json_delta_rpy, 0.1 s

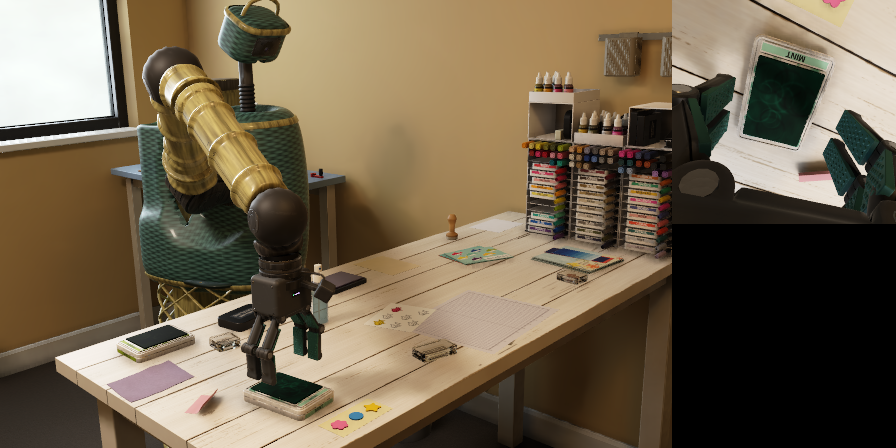R 787 -698 64, -1 0 -100, 0 -100 0, 92. Base. Camera 1506 -1471 542, -60 76 -24, 79 61 -3

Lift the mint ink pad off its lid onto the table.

{"arm": {"position": {"x": 0.6, "y": 1.3, "z": -7.8}, "rotation": {"roll": 0.1, "pitch": 0.0, "yaw": 0.5}}}
